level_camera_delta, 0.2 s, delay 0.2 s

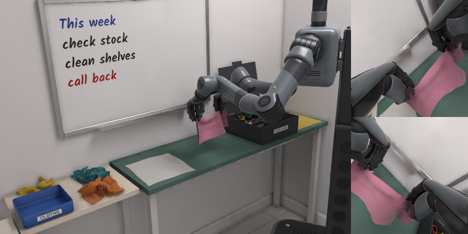R 212 538 1751, -1 100 0, -74 0 67, 0, tips 17 47 118, 25 60 124, 6 59 124, -13 54 120. L 85 537 1645, -1 100 1, 49 1 -87, 0, tips 19 -42 122, 24 -56 126, 6 -50 126, -13 -48 121. Base. Camera 740, -1 30 95, 100 5 0

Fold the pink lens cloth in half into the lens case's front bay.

R528462531500488499500t504520489i498479491m500490495r500500500 L540462518500489500500t503469483i498525488m500513493r500500500
